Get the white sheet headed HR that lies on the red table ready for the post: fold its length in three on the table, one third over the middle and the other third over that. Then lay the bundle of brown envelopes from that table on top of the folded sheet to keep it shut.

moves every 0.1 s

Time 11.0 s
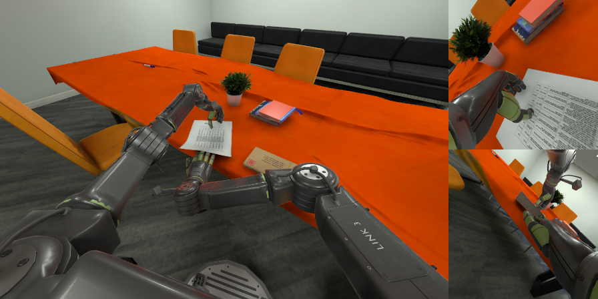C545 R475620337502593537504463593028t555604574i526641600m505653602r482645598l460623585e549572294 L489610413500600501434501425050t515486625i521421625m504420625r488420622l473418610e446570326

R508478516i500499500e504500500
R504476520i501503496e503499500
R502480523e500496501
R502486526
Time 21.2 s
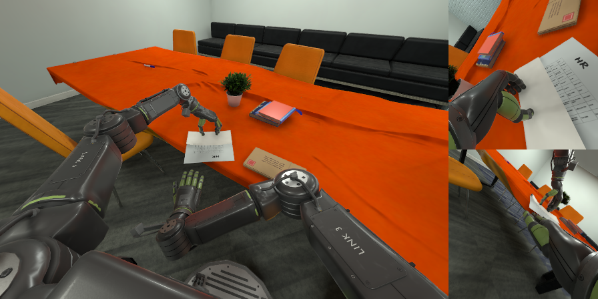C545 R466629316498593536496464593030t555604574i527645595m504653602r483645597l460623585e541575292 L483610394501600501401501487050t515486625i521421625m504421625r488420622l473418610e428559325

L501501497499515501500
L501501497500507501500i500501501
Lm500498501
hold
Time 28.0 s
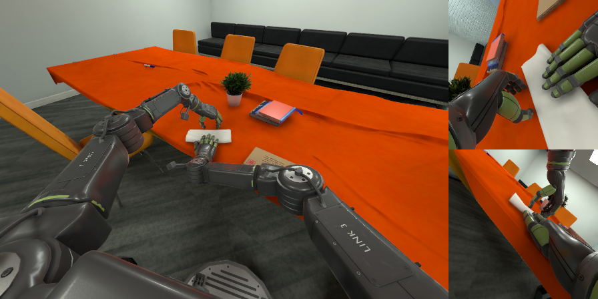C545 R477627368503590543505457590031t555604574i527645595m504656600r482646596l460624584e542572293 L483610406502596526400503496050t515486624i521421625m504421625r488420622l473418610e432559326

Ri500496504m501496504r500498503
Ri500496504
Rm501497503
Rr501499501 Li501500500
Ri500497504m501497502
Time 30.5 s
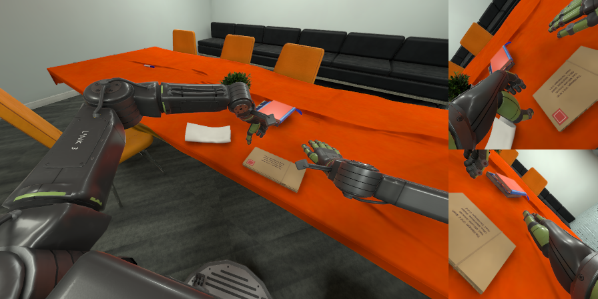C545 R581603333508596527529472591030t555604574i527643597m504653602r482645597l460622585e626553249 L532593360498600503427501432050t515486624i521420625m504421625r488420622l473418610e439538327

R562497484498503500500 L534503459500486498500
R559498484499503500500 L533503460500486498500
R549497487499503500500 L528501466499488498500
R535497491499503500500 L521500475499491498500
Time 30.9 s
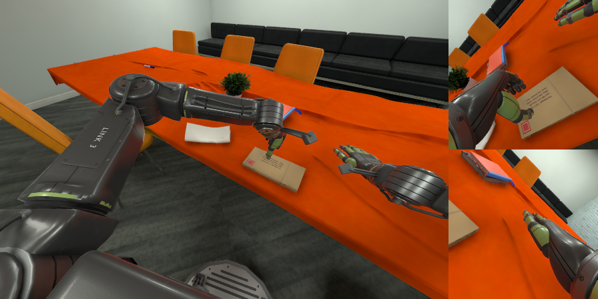C544 R604603327508597525533474591030t555604574i527643597m504653602r482645597l460622585e631552228 L546594345500600502440502420050t515486624i521420625m504421625r488420622l473418610e453536327

R519497495 L511501485500495499500
R506498498
hold
hold
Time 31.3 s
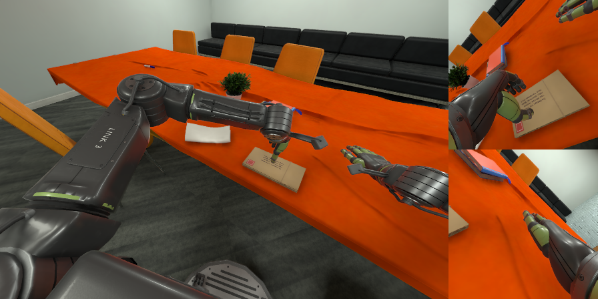C545 R608603326509597524534474590030t555604574i527643597m504653602r482645597l460622585e632552225 L548594342501600503443503418050t515486624i521420625m504421625r488420622l473418610e457536326

hold
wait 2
R497499500 L498499499
hold
hold
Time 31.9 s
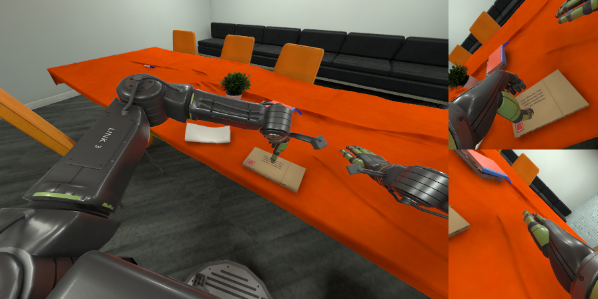C544 R607603326509597524534474590030t555604574i527643597m504653602r482645597l460622585e632552225 L548594342501600502443502418050t515486624i521420625m504421625r488420622l473418610e456536326

R499498499 L499499500
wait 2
Lt500507501i500491500m500496500r500499500
Lt500524499i500474495m500483498r500489499l499496499
Lt500539491i499463490m500464492r500475496l499486496
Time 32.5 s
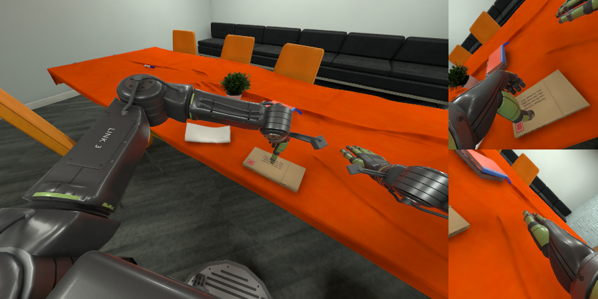C544 R607603326509597524534474590030t555604574i527643597m504653602r482645597l460622585e632552225 L548594342501600502443502418066t514494625i521410625m504415625r488417622l473417610e457536326

Lt500541484i500460483m500457485r500464490l497468485
Lt500528484i500474486r500466487l498469482
Lt500514489i500487491r500477490l499477483
Lt500505494m500493495r500486493
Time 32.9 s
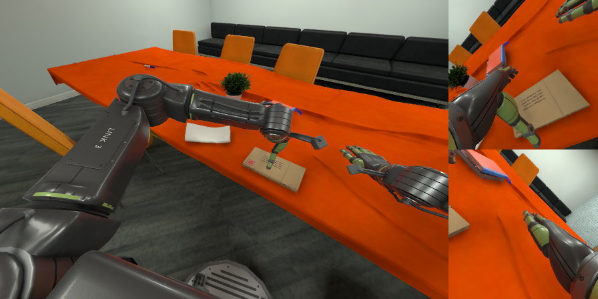C544 R607603326509597524534474590030t555604574i527643597m504653602r482645597l460622585e632552225 L548594342501600502443502418096t515533610i521372609m504374611r488380611l470386595e457536326

Lr500492495l500493493
L499501499t500496504i500505505m500504504r500505504l501501502
L499508499m500505505r500506505l501502502
L499517499499500500500t500495504i500506505l501504504e503507501
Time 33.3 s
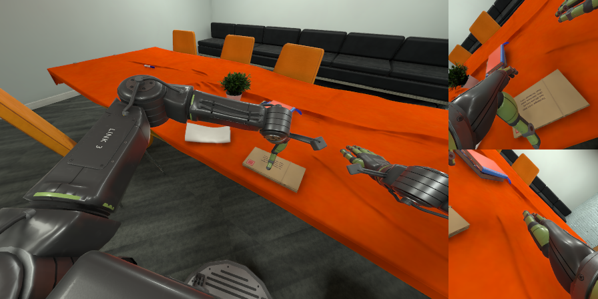C544 R607603326509597524534474590030t555604574i527643597m504653602r482645597l460622585e632552225 L548596342501600502443502418096t515533610i521374611m504374612r488376610l471380589e457537327

L500524499t500495503i500506504m500505504r500503502l501502502
L500525498500500499500
L499523498
L499518499t500498502
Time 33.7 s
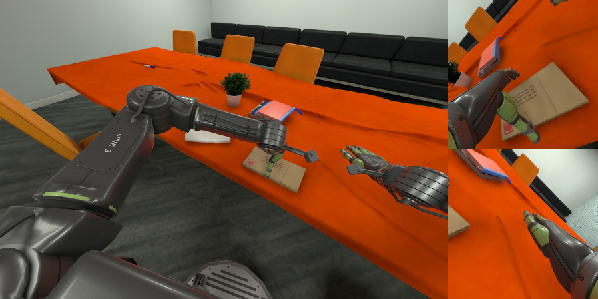C545 R607603326509597524534474590030t555604574i527643597m504653602r482645597l460622585e632552225 L548607342501600501443502418096t515528613i521379615m504379616r488378612l472382591e458543327

L499514499t501500500i500502501m500501500
L499510499t501492504i500507503m500504501
L499505500t501500500i500501501m500501500
Lt500501500i500498499m500499500
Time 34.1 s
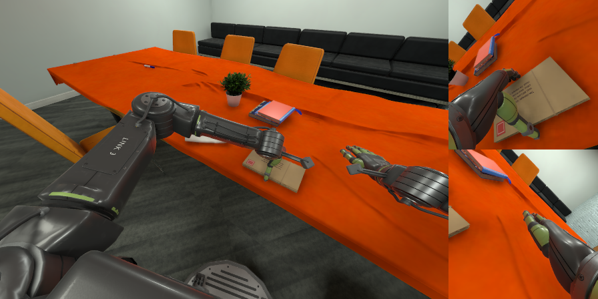C545 R607603326509597524534474590030t555604574i527643597m504653602r482645597l460622585e632552225 L548612342501600502443502418096t515524616i521384617m504381617r488378612l472382591e458546327

hold
L499498499
hold
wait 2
L499500500
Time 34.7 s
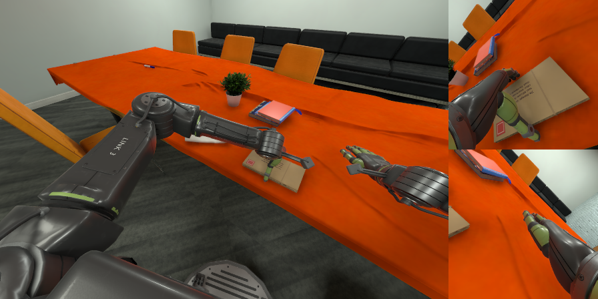C544 R607603326509597524534474590030t555604574i527643597m504653602r482645597l460622585e632552225 L548612342501600502443502418096t515527615i521380615m504379616r488378612l472382591e458546327

L499501500
L499501499
L499500499
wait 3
L499500499
hold
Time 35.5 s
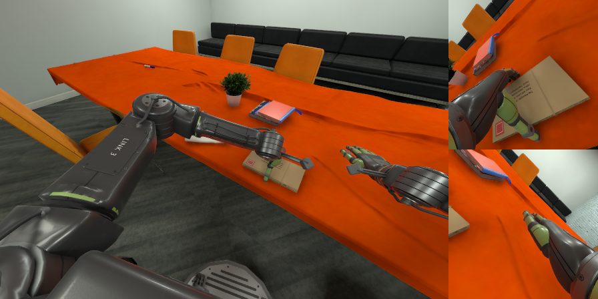C544 R607603326509597524534474590030t555604574i527643597m504653602r482645597l460622585e632552225 L548613342501600502443502418096t515527615i521380615m504379616r488378612l472382591e458546328

L499500499t500500499
L499500500
hold
L499500500
hold
Lt502500500
hold
L499496500
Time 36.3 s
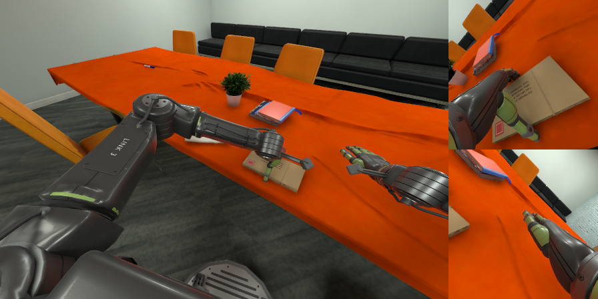C544 R607603326509597524534474590030t555604574i527643597m504653602r482645597l460622585e632552225 L548613342501600502443502418096t514527614i521380615m504379616r488378612l472382591e458547328

L499494500
hold
L499497499t500501500
Lt500501500
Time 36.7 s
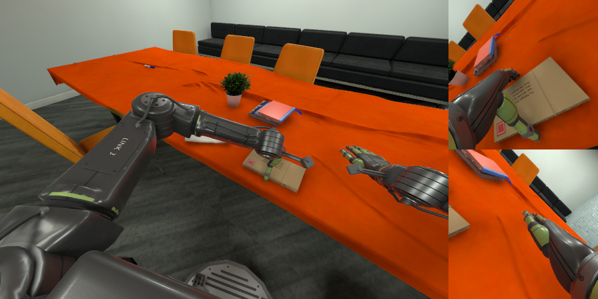C545 R607603326509597524534474590030t555604574i527643597m504653602r482645597l460622585e632552225 L548612342501600502443502418096t516527614i521380615m504379616r488378612l472382591e458546327

Lt499500500
Lt500496503i500506505m500507505r500507505l500506505
Lt500487508i500511508m500512508r500512508l500510509
Lt500488507i500512508m500512508r500512508l500510508
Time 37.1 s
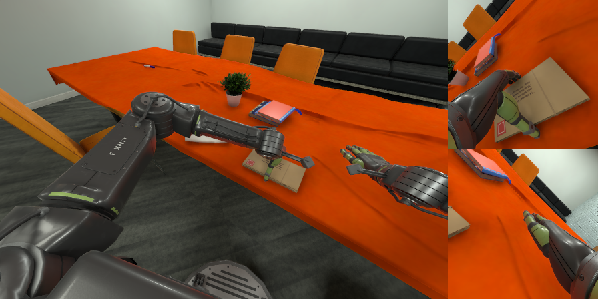C544 R607603326509597524534474590030t555604574i527643597m504653602r482645597l460622585e632552225 L548611342501600502443502418096t515522619i521386620m504387622r488387618l472389598e458546328

Lt500492504i500510505m500513505r500512505l500511508
Lt501492502i500514506m500507503r500501500l501510506
Lt500490503r500501500
Lt499489503m500504501r500499500
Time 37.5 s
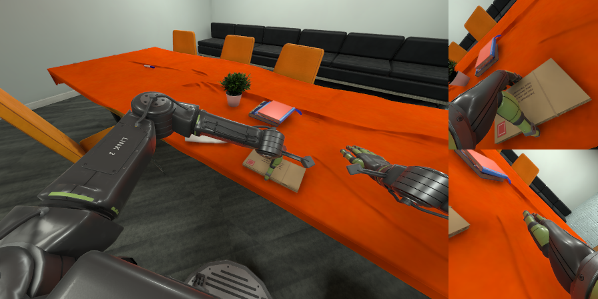C544 R607603326509597524534474590030t555604574i527643597m504653602r482645597l460622585e632552225 L548611342502600502443503418096t515521619i521389622m504390625r488390620l472400605e458546328

Lt499489503
Lt499490503r500502501
Lt499490503i499514505m500505501r500504501
hold
Lt498488503i499516505m500506501
hold
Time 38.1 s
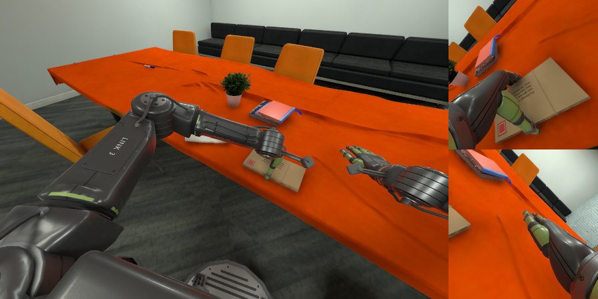C544 R607603326509597524534474590030t555604574i527643597m504653602r482645597l460622585e632552225 L548611342502600502443503418096t516519620i521388621m504390624r487389620l473401605e458546328

Lt498486503i500517506m500507501
Lt497485503i500518506
hold
Lt497484504i500521507m500509502r501505502
Lt497482504r501506502
L499498499
L499487499500499501500t496479504i499522506m501509501r500506502
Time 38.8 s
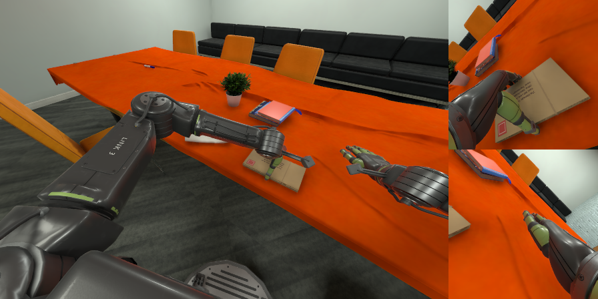C544 R607603326509597524534474590030t555604574i527643597m504653602r482645597l460622585e632552225 L548610342502600502443503418096t516519620i521388622m504390625r488390620l473401605e458546327

L497473501500497501500t496477504
L490461506500494500500
L480459513500492500500t497476504i499523506m500510501r501508502e485476498
L467473523500491500500e474483499
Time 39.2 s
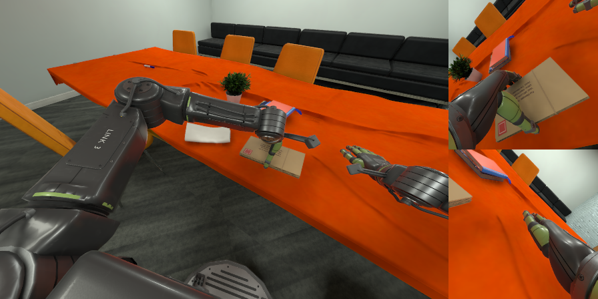C544 R607603326509597524534474590030t555604574i527643597m504653602r482645597l460622585e632552225 L544597345501600502450503414096t515517621i521388621m504389624r488389620l473401605e454537327

L457489530500491500500t497474504i500525507m500512502r501509503e466494500
L452497533499491500500e463499499
L452497533500491500500
L452496532500490501500t496474504i499527508r501511503
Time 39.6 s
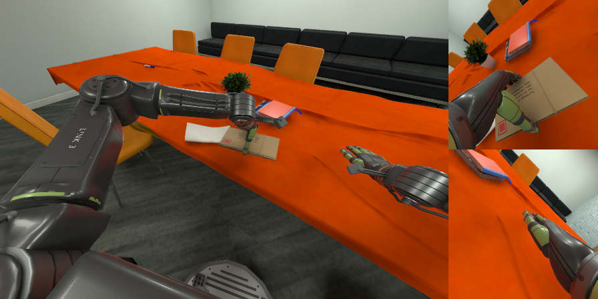C545 R607602326509597524534474590030t555604574i527643597m504653602r482645597l460622585e632552225 L522594361501600502464502407096t516517621i521387621m504388624r488388620l473401605e439536326

L453496532500490501500
L453497533500491500500
L452498533500491500500e472501493
L452497532501490500500e477499493
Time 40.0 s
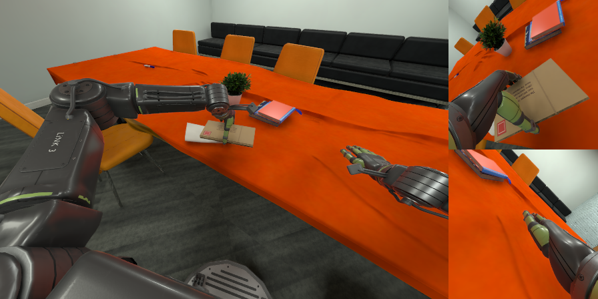C545 R607603326509597524534474590030t555604574i527643597m504653602r482645597l460622585e632552225 L502593375500600502478502403096t515518621i521387621m504389624r488389620l473401605e425538324

L453496532501490500500e479501493
L453499532500490500500e482504494
L458505529500491500500e486505495
L471520519500493501500
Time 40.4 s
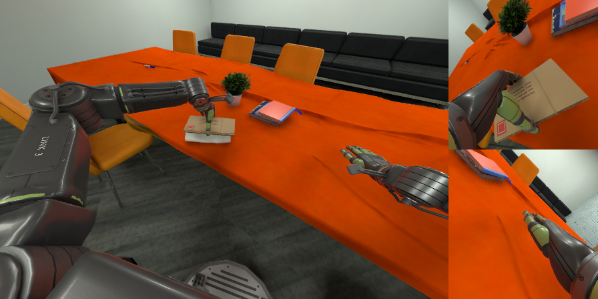C545 R607603326509597524534474590030t555604574i527643597m504653602r482645597l460622585e632552225 L483595389500600502492502400096t515518621i521387621m504389624r488389620l473401605e417539321

L486532509501495501500
L495531503501496500500
L499524499m501511501r500512503
L499517498
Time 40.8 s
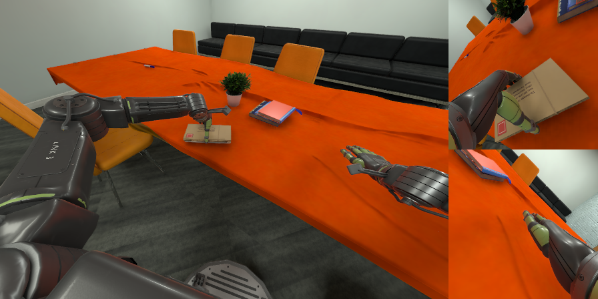C545 R607602326509597524534474590030t555604574i527643597m504653602r482645597l460622585e632552225 L481607390499600502496502400096t516518621i521387621m504389624r487389620l473401605e417545322

L499511498
L499506499
Lt495474503r501511503
hold
hold
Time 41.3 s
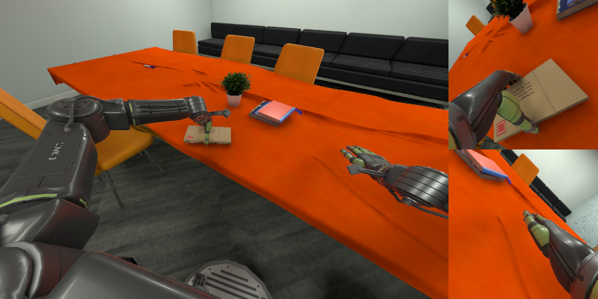C544 R607602326509597524534474590030t555604574i527643597m504653602r482645597l460622585e632552225 L481609391500600502496502400096t516518621i521387621m504389624r488389620l473401605e418546322

hold
L499499499
hold
Lt494475503r501513504
hold
L499499499
hold
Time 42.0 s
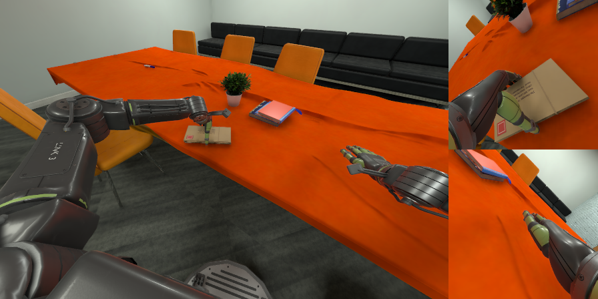C545 R607602326509597524534474590030t555604574i527643597m504653602r482645597l460622585e632552225 L481609390499600502496502400096t515517621i521387621m504389624r488389620l473401605e417546322

Li499528507r501515504
hold
Lt494478504i499524507m501509501r501510503
L500500500t497490502i500510504m501504501r500506502
L500502500t500501500i500499500m500499500r500499500
Lt500502498i500498498m500497498r500498498l500497498
L499502499t500504497i500493496m500496497r500496497l500495497
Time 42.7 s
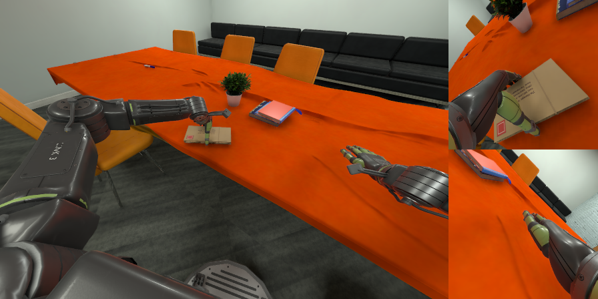C544 R607602326509597524534474590030t555604574i527643597m504653602r482645597l460622585e632552225 L481609390499600502496502400096t516521619i521386621m504388623r488388620l473400605e418546322

Lt500505496i500490493m500492494r500493495l500490494
Lt504507495i500494494m500494495r500493495l500489493
Lt499503497i500494495m500497497l500491493
Lt499499499i500498497l499494495
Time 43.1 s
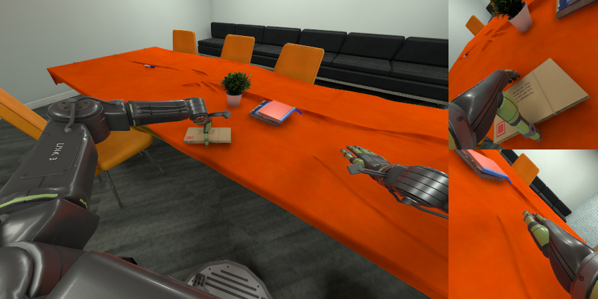C545 R607602326509597524534474590030t555604574i527643597m504653602r482645597l460622585e632552225 L481610390499600502496502400096t517527615i521380616m504381618r487381614l472388597e417547322

Lt498498501i500501500l499496497
hold
Lr500501500
hold
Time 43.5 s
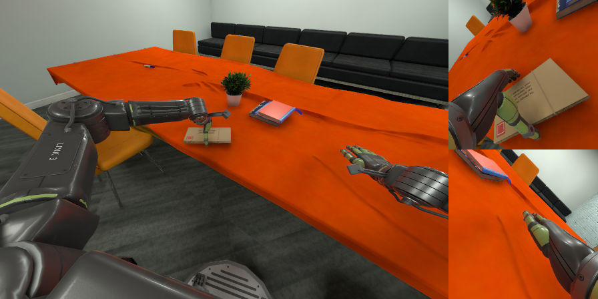C545 R607602326509597524534474590030t555604574i527643597m504653602r482645597l460622585e632552225 L481610390499600502496502400096t515525616i521381616m504381618r487380614l472385594e417546322

L500498499l500499499
L500497499
L500491499
L499482499
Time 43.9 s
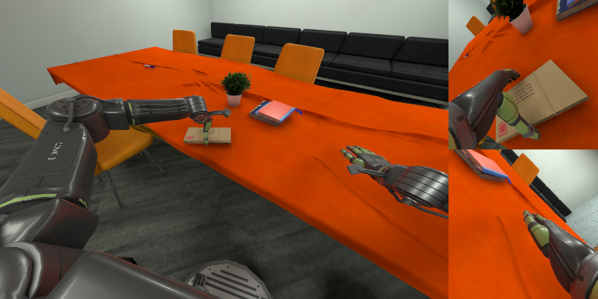C545 R607602326509597524534474590030t555604574i527643597m504653602r482645597l460622585e632552225 L481608390499600502496502400096t515525616i521381616m504381618r487381614l472385594e417546322

L499471497
L498464494
L497463486
L495466478e487483491
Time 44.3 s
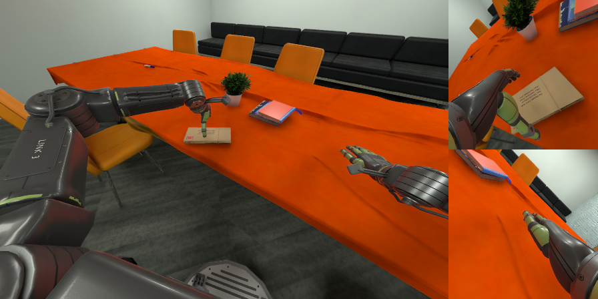C545 R607602326509597524534474590030t555604574i527643597m504653602r482645597l460622585e632552225 L480593386499600503496503400096t515525616i521381616m504381618r487381614l472385594e414541320

L494473477
L495481481
L497489489
hold
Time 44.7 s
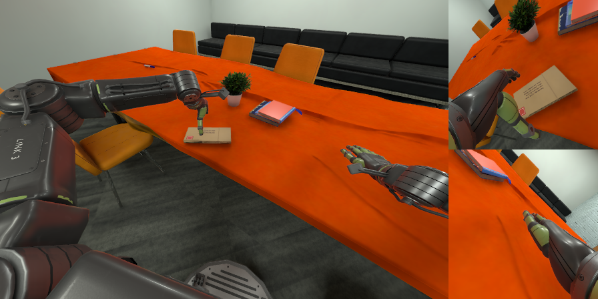C544 R607602326509597524534474590030t555604574i527643597m504653602r482645597l460622585e632552225 L478586379499600503496503400096t515525616i521381616m504381618r487381614l472385594e410536317

L499499499
hold
hold
L500499499
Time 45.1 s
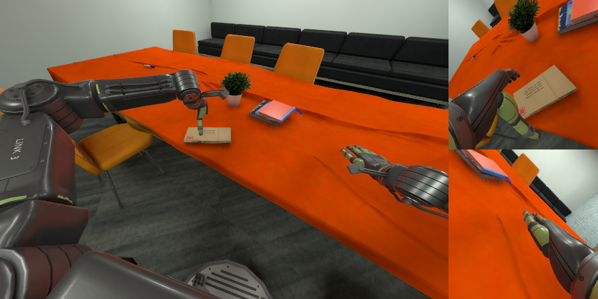C545 R607602326509597524534474590030t555604574i527643597m504653602r482645597l460622585e632552225 L478586379499600502496502400096t515525616i521381616m504381618r487381614l472385594e410536317

hold
hold
hold
hold
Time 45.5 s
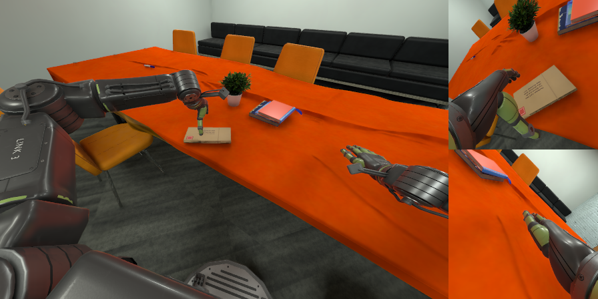C545 R607602326509597524534474590030t555604574i527643597m504653602r482645597l460622585e632552225 L478586379499600502496502400096t515525616i521381616m504381618r487381614l472385594e410536317

done
